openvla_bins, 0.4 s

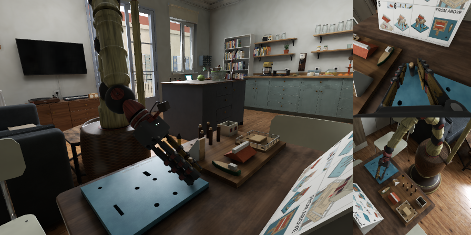R 41 139 471, 72 69 -11, -37 24 -90, 34. Camera 1062, -3 -97 -25

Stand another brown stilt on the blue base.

120 120 129 128 128 128 66
